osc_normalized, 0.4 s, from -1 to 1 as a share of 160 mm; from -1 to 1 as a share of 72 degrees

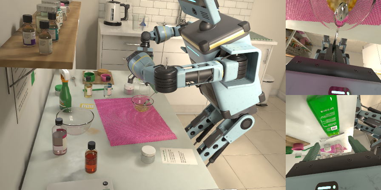R 311 -458 99, 11 64 -76, -98 18 1, 92. L 343 9 121, -63 7 -78, -11 -99 0, 9. Base. Camera 743 1284 714, -23 -88 -43, -97 20 10

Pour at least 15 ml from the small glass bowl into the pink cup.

[0.000, 0.000, 0.000, 0.000, 0.000, 0.000, -0.68, 0.160, 0.080, 0.006, 0.000, 0.000, 0.000, 0.99, 0.000, 0.000, 0.000]
